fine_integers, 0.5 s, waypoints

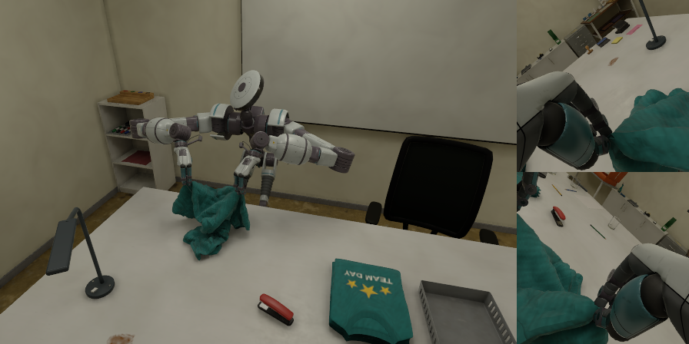R 707 -141 256, 14 5 -99, 89 43 14, 0, tips 23 54 151, 30 72 154, 7 66 153. L 705 140 250, 14 -2 -99, -97 20 -14, 0, tips 21 -56 150, 29 -71 155, 6 -61 152. Base. Camera 1900 529 1051, -85 -22 -49, -26 97 1
70691,-14129,25568,16237,25808,1764,0,2343,5383,15085,2979,7227,15445,651,6591,15264,70498,13958,25022,-19203,23557,-1521,0,2077,-5568,14973,2948,-7130,15481,622,-6142,15165,0,0,0

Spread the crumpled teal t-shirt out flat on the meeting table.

70611,-15300,30365,19014,23265,2247,0,2510,7951,13894,2877,4930,14545,665,5756,14876,70511,16155,29947,-19632,22753,-2102,0,2507,-7857,13878,2888,-4836,14477,665,-5588,14875,12,-3,-3
